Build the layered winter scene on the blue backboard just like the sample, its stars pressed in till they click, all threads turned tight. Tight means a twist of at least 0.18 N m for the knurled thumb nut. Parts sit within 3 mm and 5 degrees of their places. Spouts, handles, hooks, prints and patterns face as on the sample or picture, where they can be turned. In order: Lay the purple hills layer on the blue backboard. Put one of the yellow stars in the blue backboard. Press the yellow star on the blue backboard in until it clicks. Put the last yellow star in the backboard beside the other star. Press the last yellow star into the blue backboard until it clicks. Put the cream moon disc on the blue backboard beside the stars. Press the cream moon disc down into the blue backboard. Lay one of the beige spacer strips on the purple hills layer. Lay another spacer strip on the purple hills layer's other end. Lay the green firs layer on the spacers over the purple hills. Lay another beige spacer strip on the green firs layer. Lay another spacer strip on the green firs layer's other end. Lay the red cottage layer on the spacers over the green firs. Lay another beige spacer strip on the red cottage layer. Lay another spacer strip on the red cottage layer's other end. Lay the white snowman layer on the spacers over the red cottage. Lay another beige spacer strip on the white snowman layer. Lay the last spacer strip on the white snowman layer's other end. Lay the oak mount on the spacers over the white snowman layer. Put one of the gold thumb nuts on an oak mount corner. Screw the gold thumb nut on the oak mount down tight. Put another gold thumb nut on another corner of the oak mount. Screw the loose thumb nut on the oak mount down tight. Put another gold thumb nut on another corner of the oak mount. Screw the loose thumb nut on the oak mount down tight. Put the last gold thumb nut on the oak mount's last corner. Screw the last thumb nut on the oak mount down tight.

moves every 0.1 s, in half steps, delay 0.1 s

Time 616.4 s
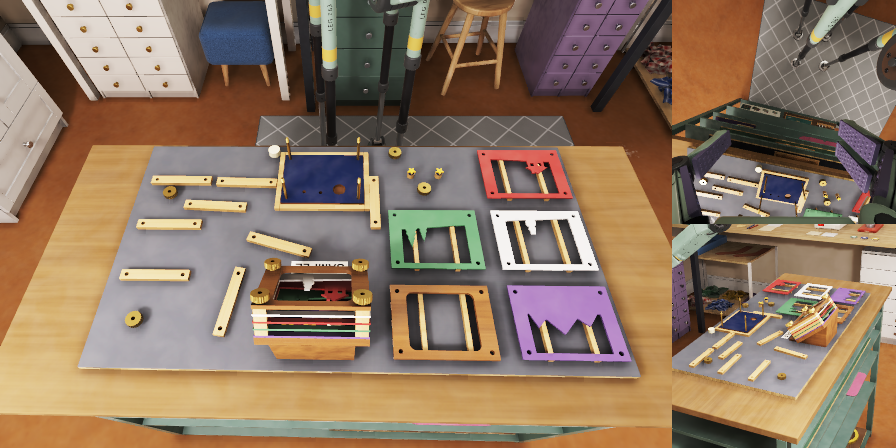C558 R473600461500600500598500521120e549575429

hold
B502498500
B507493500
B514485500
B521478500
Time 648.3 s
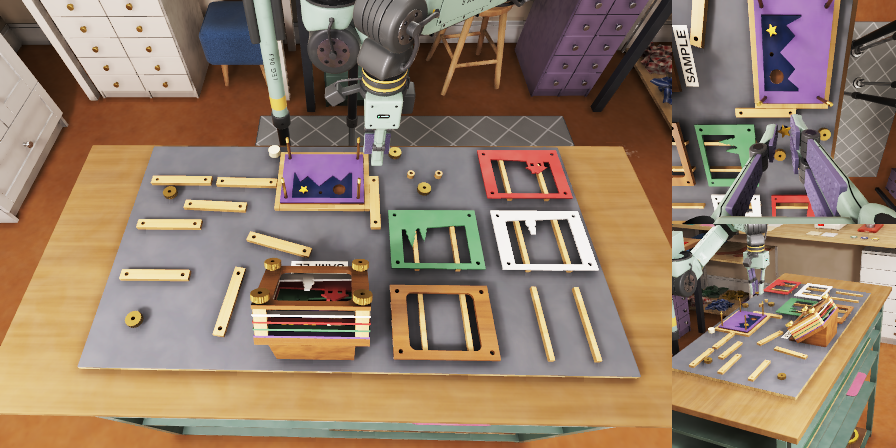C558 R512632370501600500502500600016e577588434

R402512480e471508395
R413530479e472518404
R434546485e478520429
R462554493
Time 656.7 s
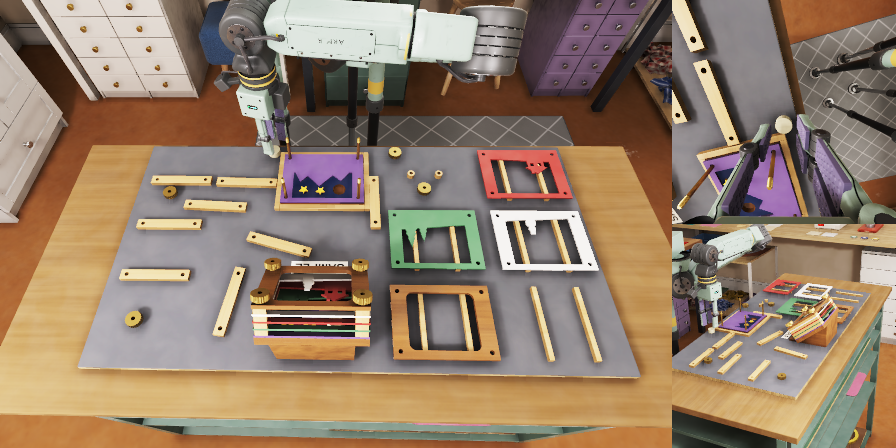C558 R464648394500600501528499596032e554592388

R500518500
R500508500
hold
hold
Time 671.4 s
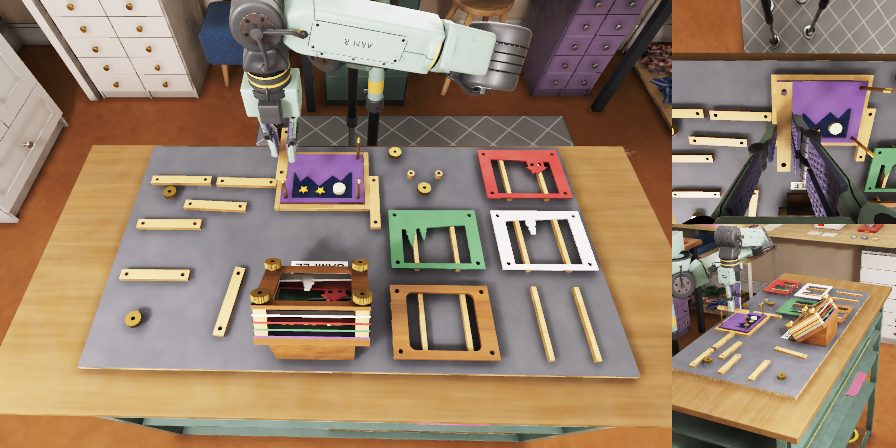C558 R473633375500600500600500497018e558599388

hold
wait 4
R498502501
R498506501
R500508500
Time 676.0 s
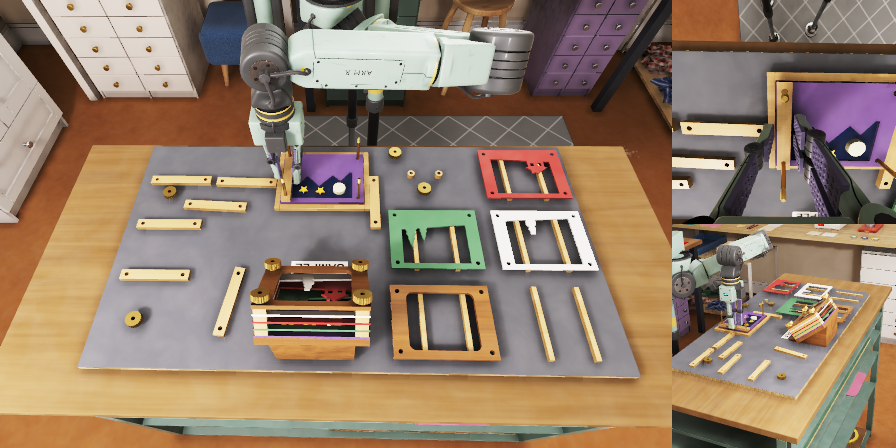C558 R473648375500600500600500500025e561601390

R480466499500436500503
R468474499500420500500e473452498
R461484499500416500500e466480477
R458492498500414500500e463492469
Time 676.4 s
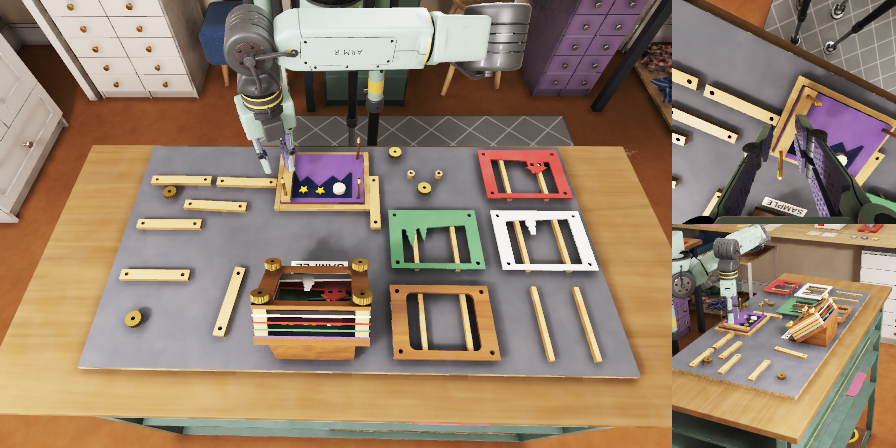C558 R468642375500600500589500545028e557592391

R460498497500416500500e465498468
R458502498500414500500e464510462
R457506496500416500500e464504466
R458510498500420500500e465504470
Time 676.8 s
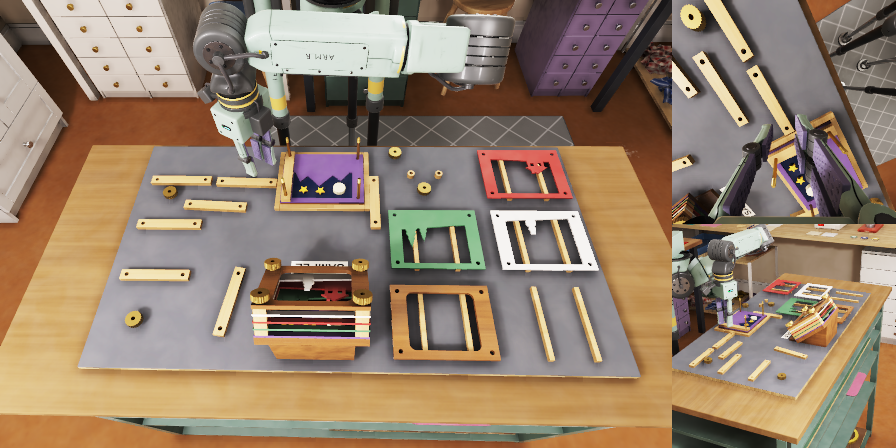C558 R459642375500600501546499589028e549592383

R461514499498430501500e467512471
R474520500498454501500e478524474
R489520498500480500500e490526480
R497512499e501518490
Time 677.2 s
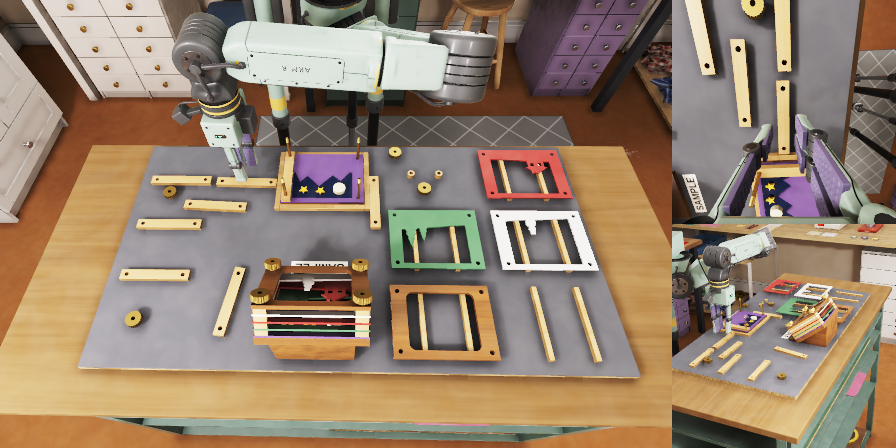C558 R452645374500600500506500600028e542594377

hold
hold
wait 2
R500508500
R500518500
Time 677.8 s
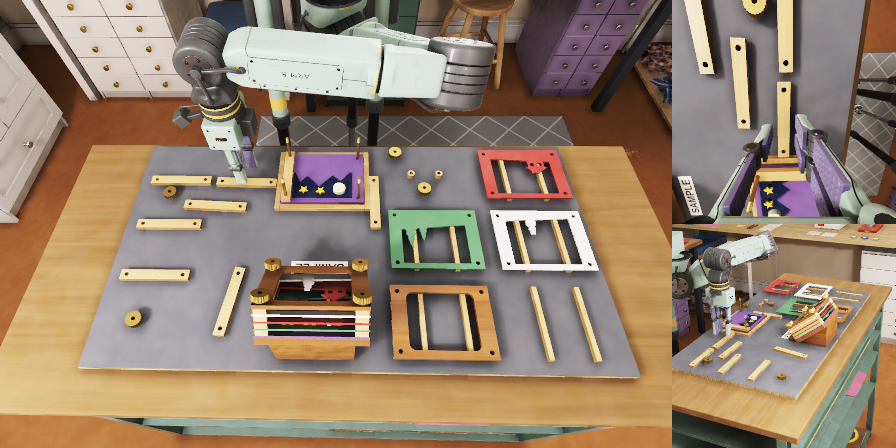C558 R452646374500600500505500600028e541596376

R500528500
R500532500
R500526500
R500516500498500501500
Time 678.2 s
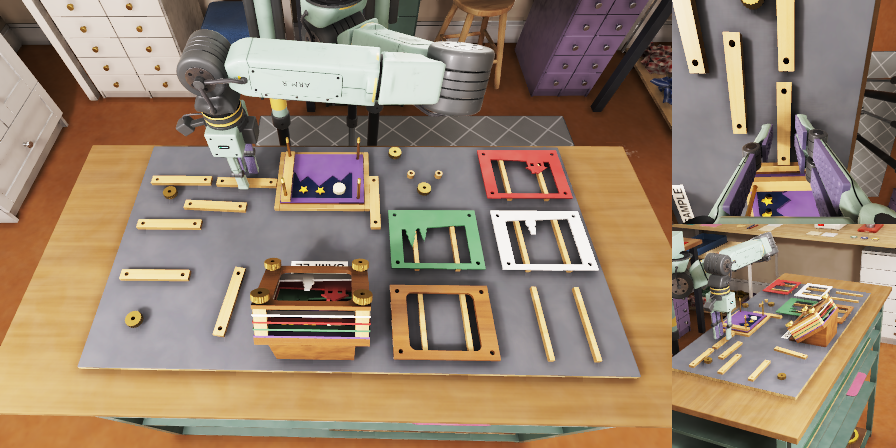C558 R452651374500600501505499600028e542598375

R500508500
hold
hold
R500500500500500500484
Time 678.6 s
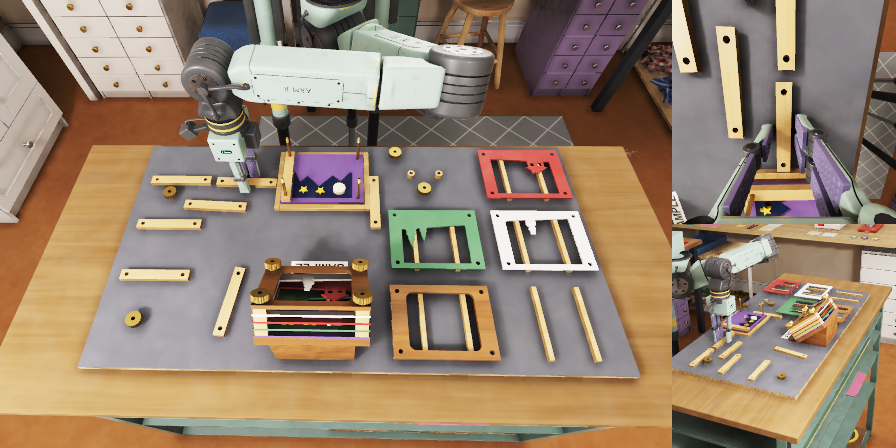C558 R452653374500600500505500600028e542599375

hold
hold
hold
hold
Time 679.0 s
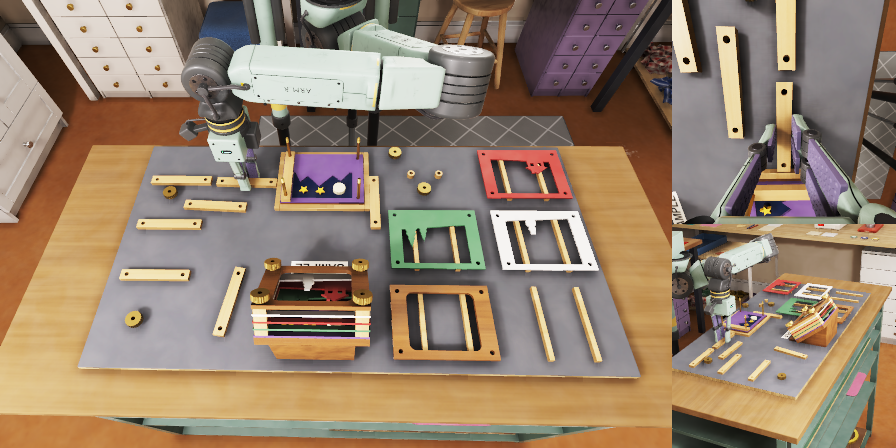C558 R452653374500600500505500600018e542599375

hold
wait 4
R500486500
R503468501500502500500
R510440501500514500500
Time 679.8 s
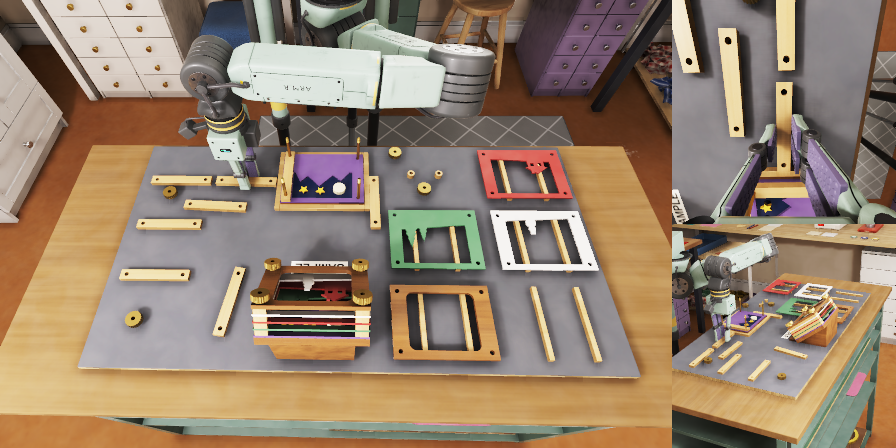C558 R452652374500600500505500600018e542599375

R524424501500528500500
R553426502502554499500
R583440499502578499500e560510542
R602460499502590499500e580504565
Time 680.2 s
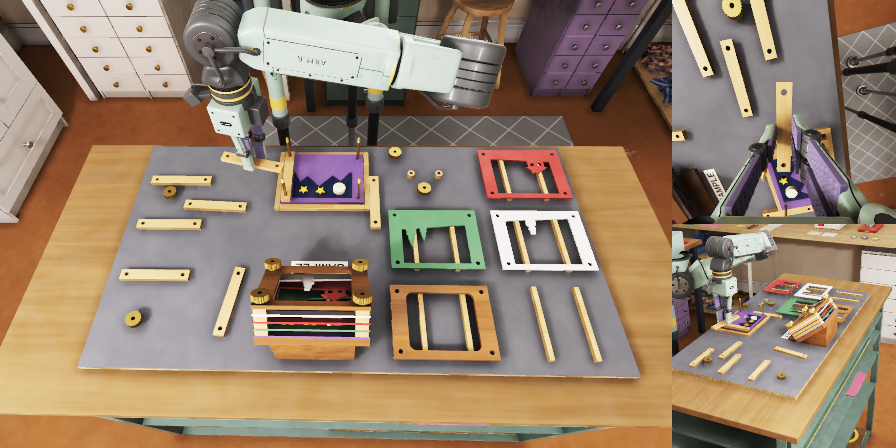C558 R460637374499600500534500594018e546597378

R608476502500592500500e585498585
R611486503499594498500e584496598
R614490503499592498500e576494608
R611492503501590497500e568496611
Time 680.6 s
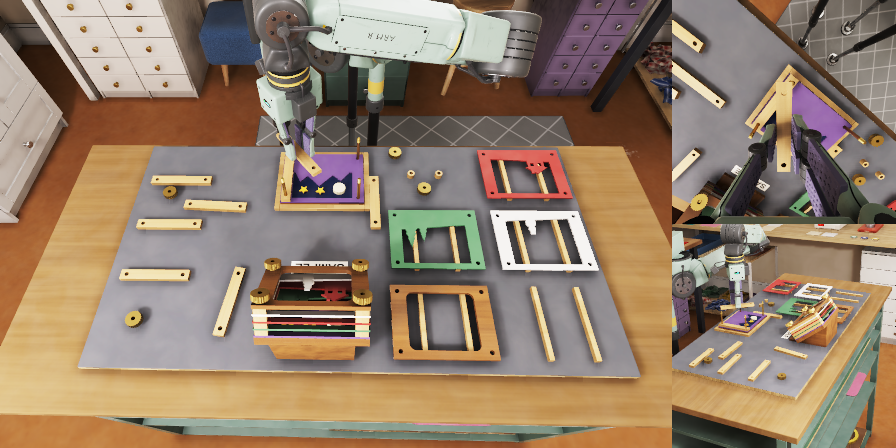C558 R482632374499600500585501553018e564598395

R608494502502586499500e557496611
R591502501502562499500e539492598
R571508500499538498500e525488584
R542514499499520498500e512486556
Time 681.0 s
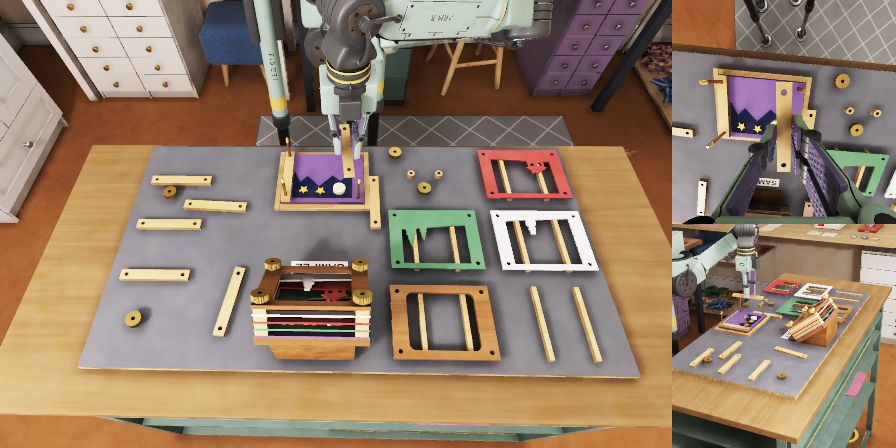C558 R503631374499600501600501503018e576598417

R517516501e505488530
Re500492512
R500504500
hold
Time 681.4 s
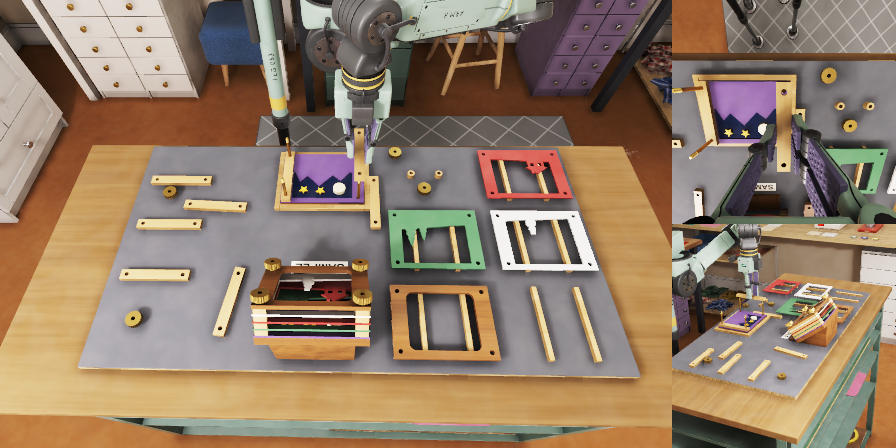C558 R507634374500600500600500497018e578595426

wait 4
R500502500
R500504500
R500506500
R500510500
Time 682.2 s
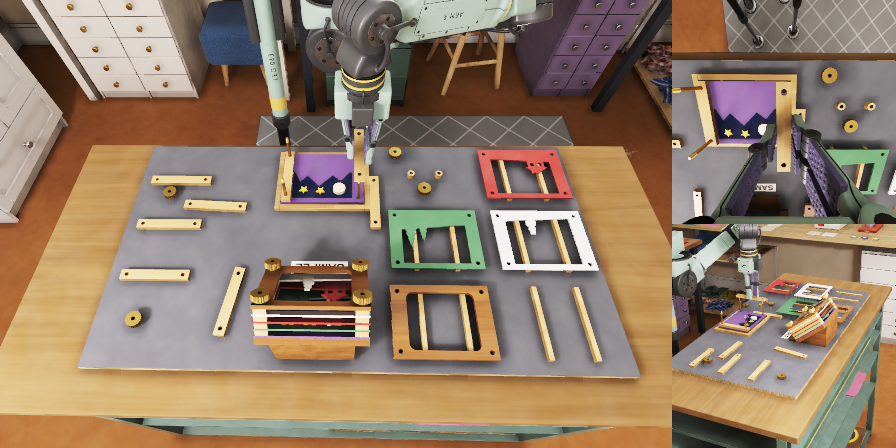C558 R507634374500600500600500497018e578596425

R500512500
R500510500
R500510500
R500512500
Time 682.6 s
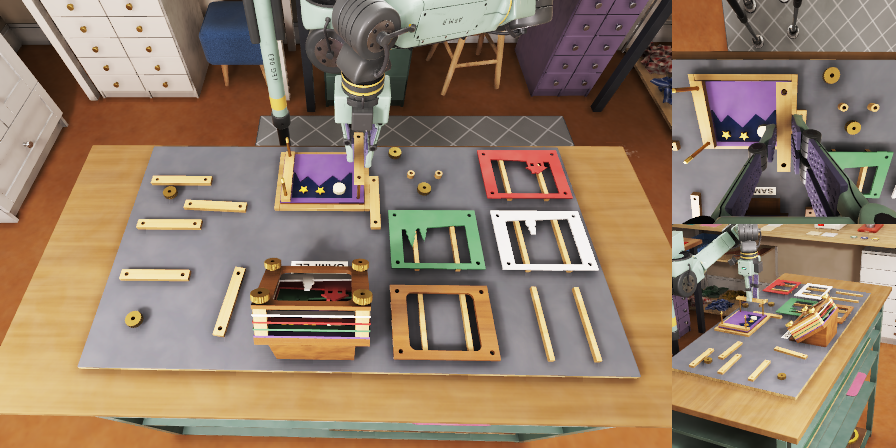C558 R507637374500600500600500497018e579597425

R502510499
R500510500
R501510502
R500512500
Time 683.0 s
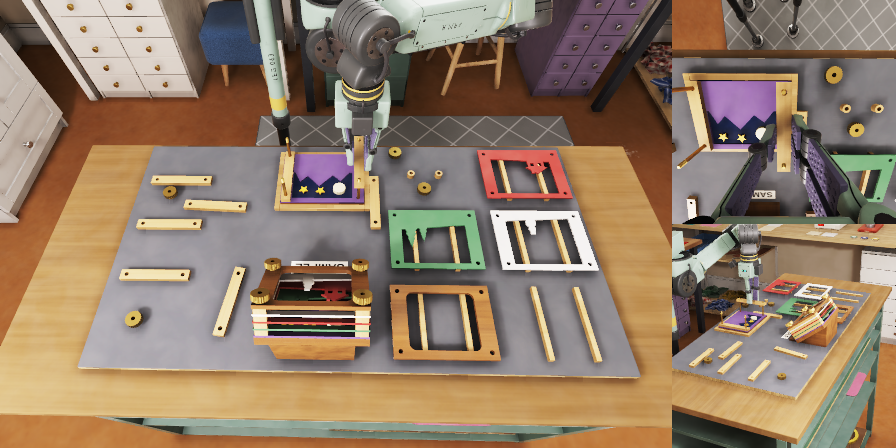C558 R507639374500600500600500498018e579598425

R500512500
R500512500
R500510500
R500510500
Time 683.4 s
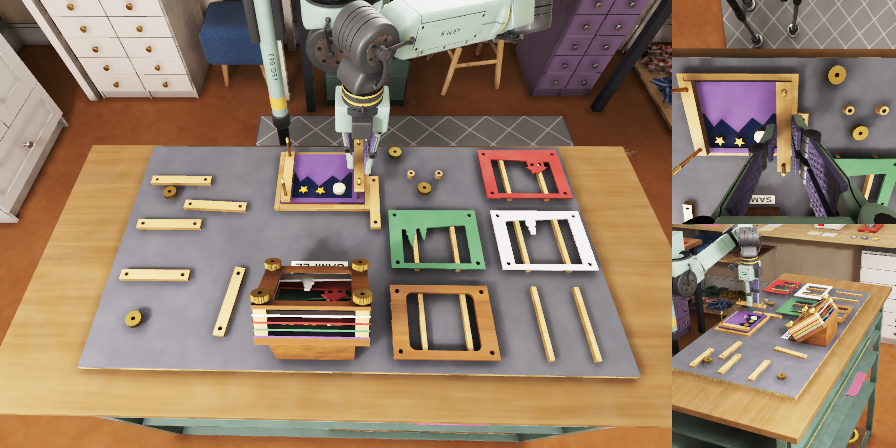C558 R507642374500600500600500497018e579599425

R500510500
R500510500
R500510500
R500512500
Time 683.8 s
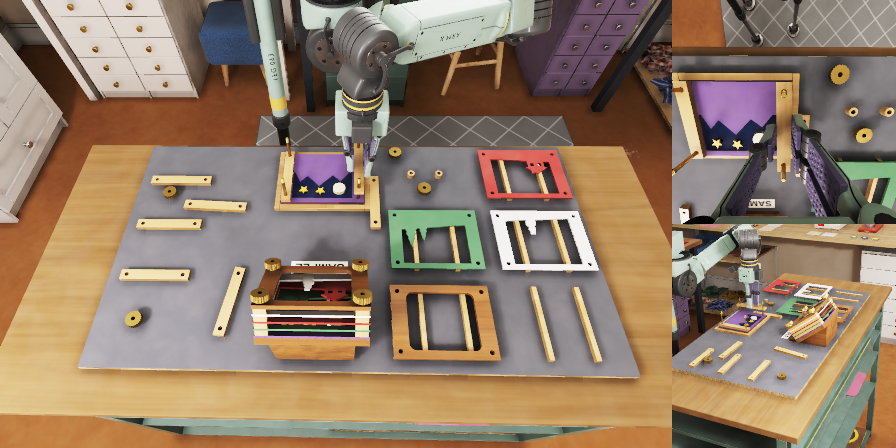C558 R507644374500600500600500497018e580600425

R500512500
R500510500
R500510500
R500510500
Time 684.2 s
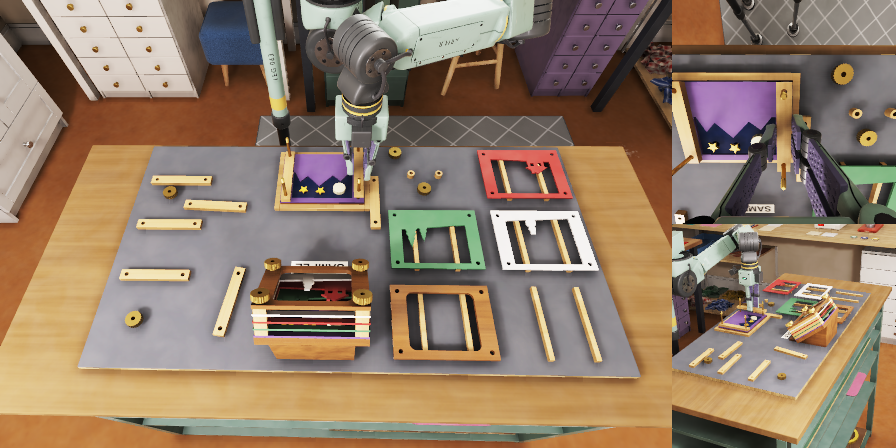C558 R507646374500600500600500497018e580602425

R500512500
R500512500e500498504
R500510500
R500510500
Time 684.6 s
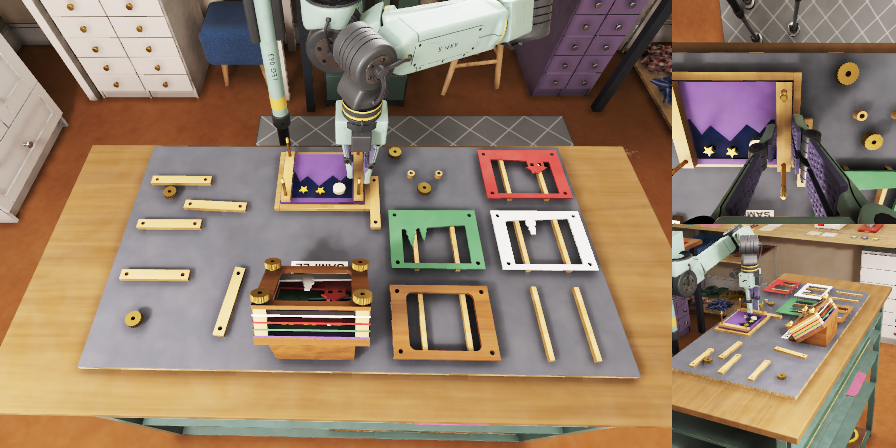C558 R507649374500600500600500498018e580602425

R500508500
hold
hold
R500500500500500500510
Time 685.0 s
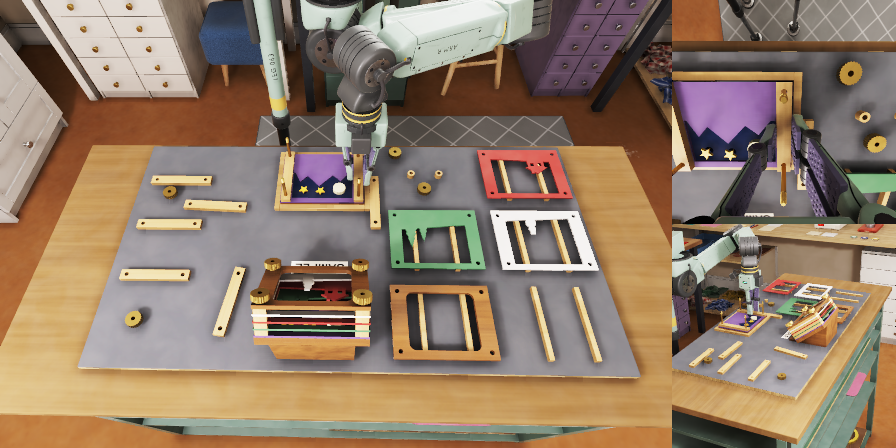C558 R507650374500600500600500497018e581603425

R500500500500500500507
hold
hold
hold
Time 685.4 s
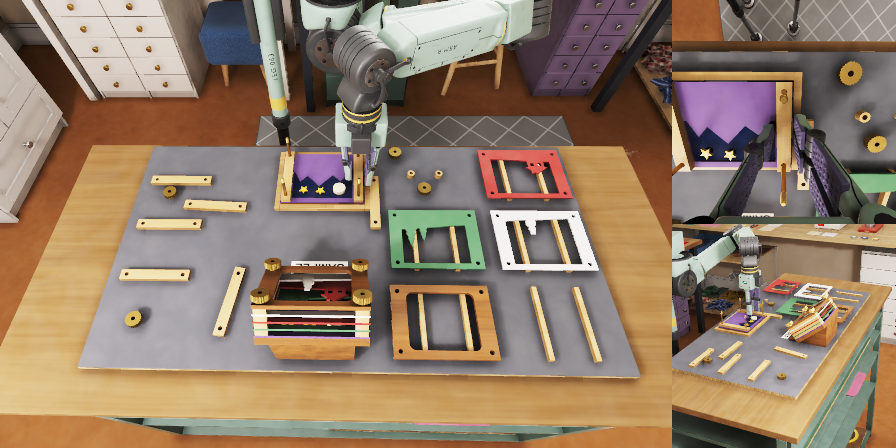C558 R507650374500600500600500497025e581603425

hold
R500488500
R500470500500498500500
R503444498500492500500
R510428494500482500503
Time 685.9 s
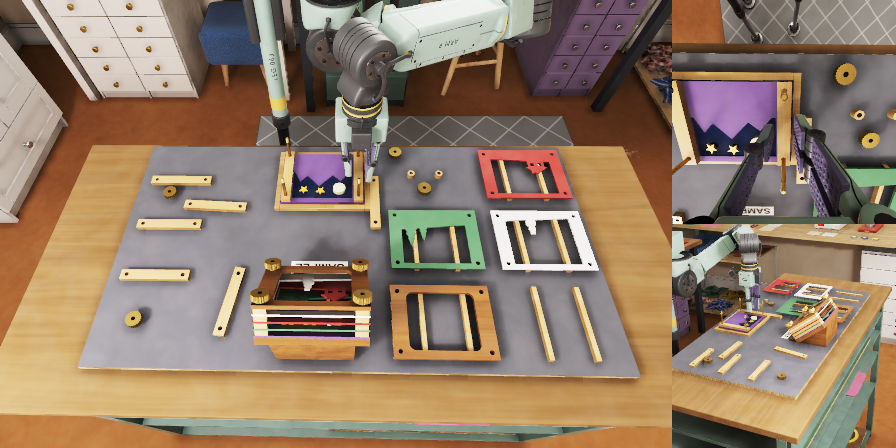C558 R507646374500600500600500499025e580601426

R521432484500458500500
R534448476500432500500e485446533
R543468470500418500500e484446539
R548480467500412500500e490470525
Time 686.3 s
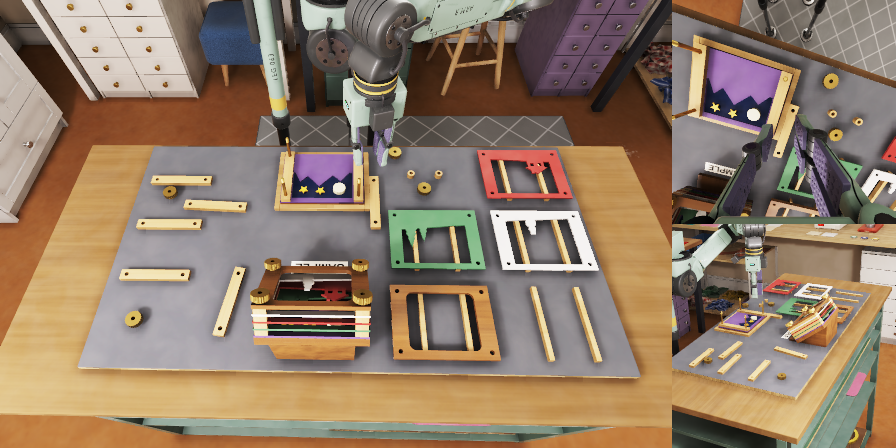C558 R513633370500600500594500534028e578592430

R549492466502412499500e498490511
R548498464500412500500e497492507
R549502466500412500500e501502502
R548506467499414498500e499498503
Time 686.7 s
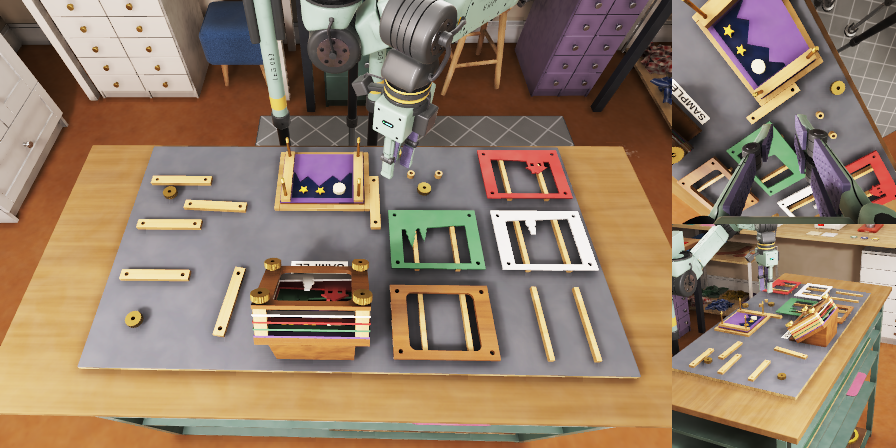C558 R523631363499600500554500584028e576588433

R548508464499412498500e502506496
R547506465499414498500e500502496
R548506467500414500500e500502496
R549506466500412500500e502506492
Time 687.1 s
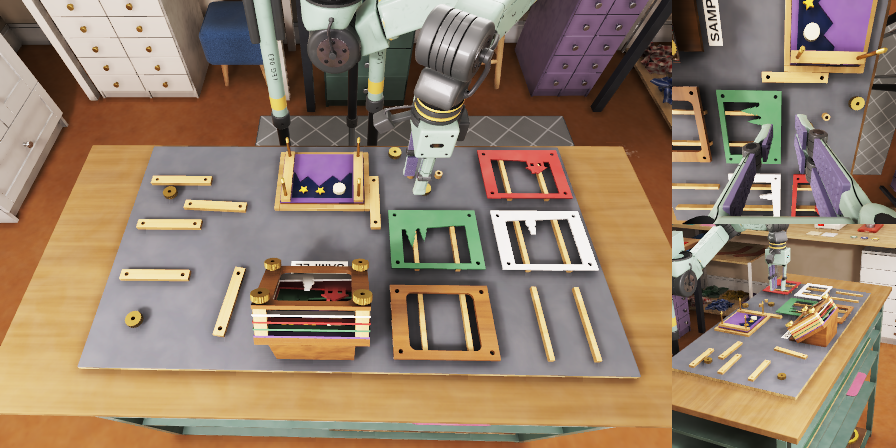C558 R533632355499600500492500600028e577589433

R547508465499414498500e499500491
R547510465499412498500e500504488
R548508467499412498500e501508487
R549510466500412500500e497500488
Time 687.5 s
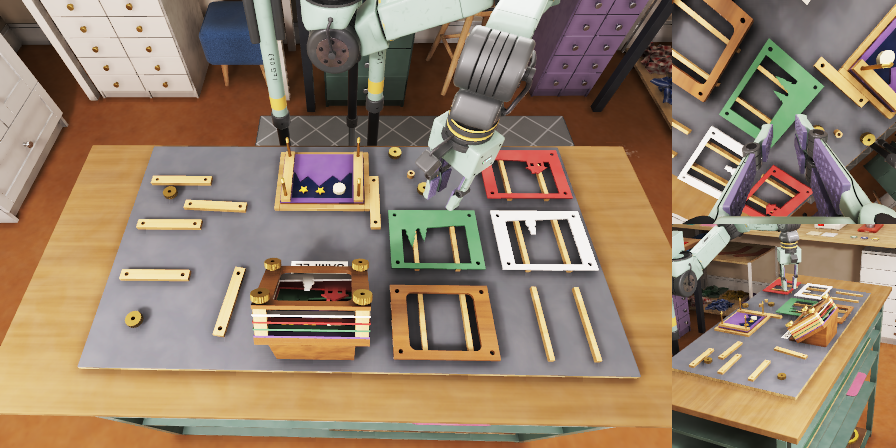C558 R543634348500600500434500575028e577589431

R548514467500412500500e497500488
R545518466499416498500e503516482
R543530468499428498500e505522482
R541540471499446498500
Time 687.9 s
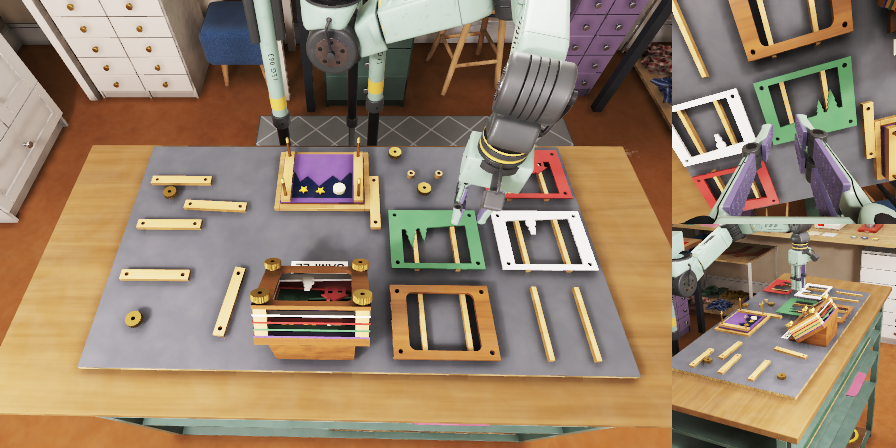C558 R553637341499600500403499522028e577591427

R524536482499468498500
R508526495
R502516499
R500506500
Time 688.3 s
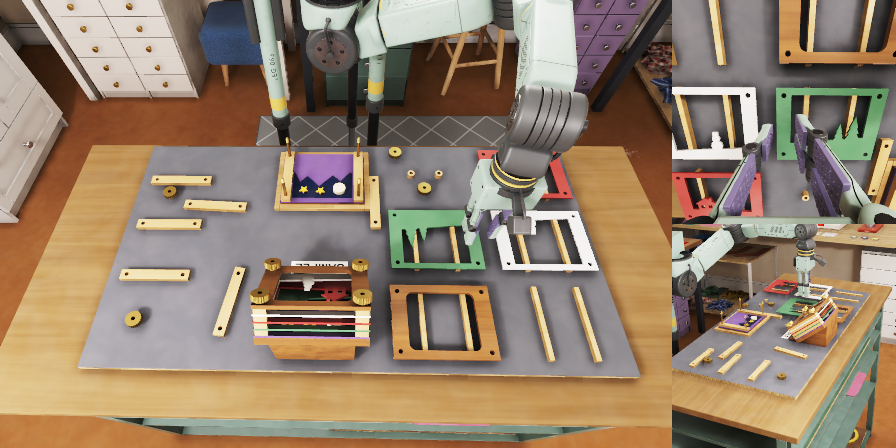C558 R557644338500600500400500502028e577594425

hold
hold
hold
R500508500
R500518500
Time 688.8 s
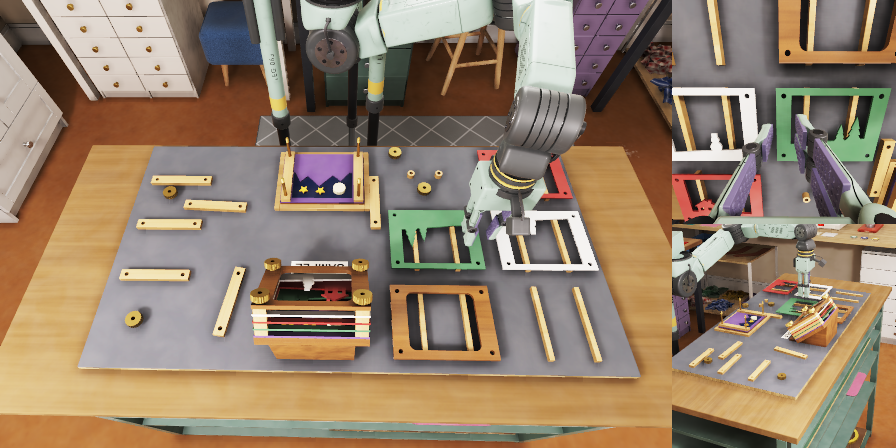C558 R557645337500600500400500503028e577594425

R500528500
R500532500
R501526502
R501518502
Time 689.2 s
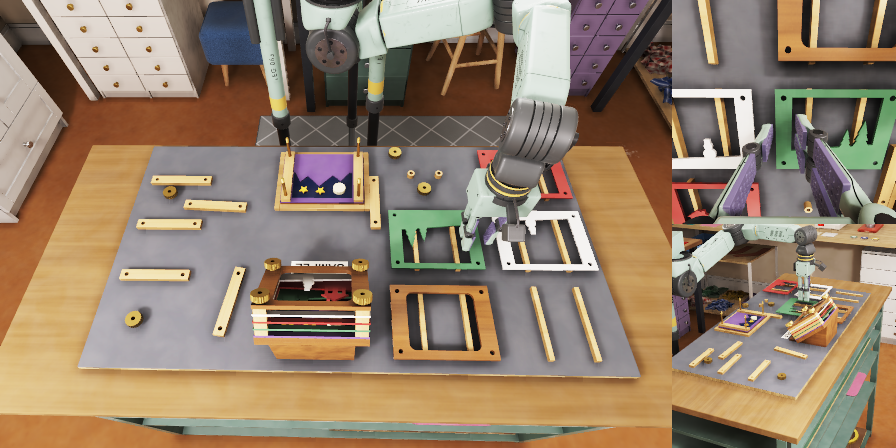C558 R557650337500600500400500503028e578596425

R500508500
hold
hold
R500500500500500500488
hold
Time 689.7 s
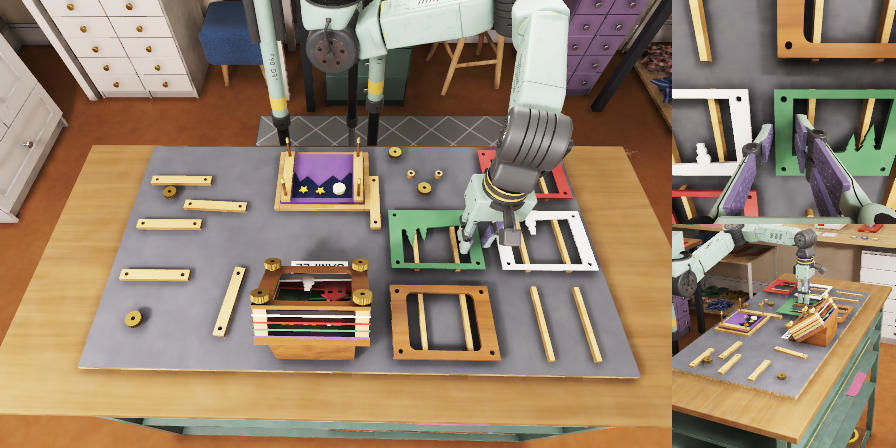C558 R557652338500600500400500503028e579597425

hold
hold
hold
R500500500500500500493
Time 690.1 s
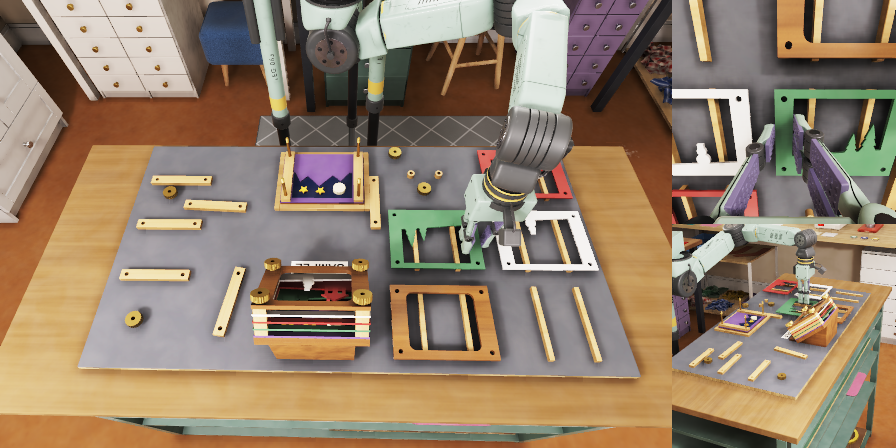C558 R557652338500600500400500503022e579597425

R500500500500500500504
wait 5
R500488500
R498472501
R492446505
R480428513
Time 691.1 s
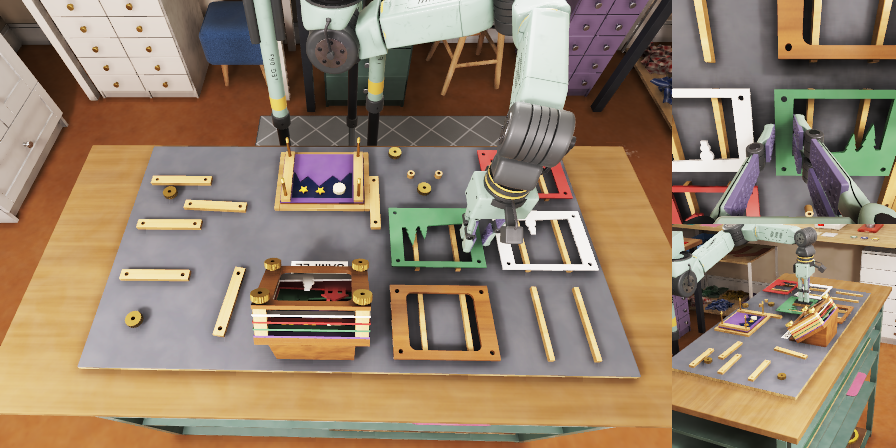C558 R557649338500600500400500503022e578596425

R462422526
R444432538
R427452549e502496515
R417472556e507508515
